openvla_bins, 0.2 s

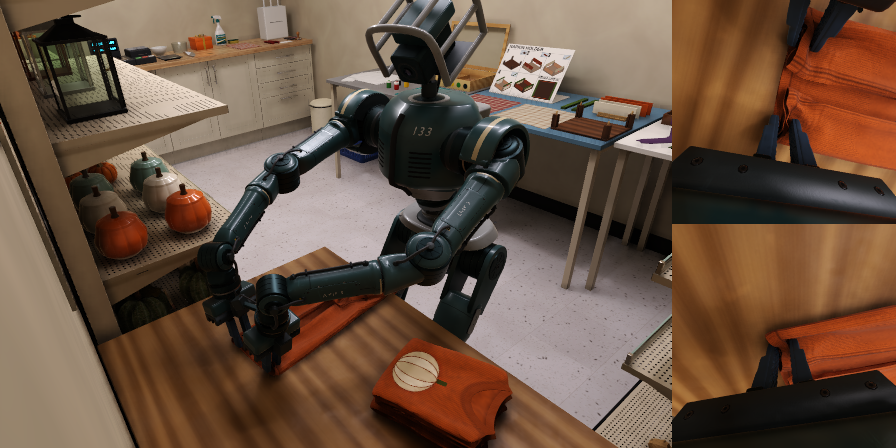R -212 261 1062, 21 92 34, 71 -38 60, 16. L -137 295 993, -10 79 61, 71 -38 59, 16. Base. Camera 1551, -6 -87 -49

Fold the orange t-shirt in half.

130 127 129 128 128 128 30 130 127 130 128 128 128 30 128 128 128
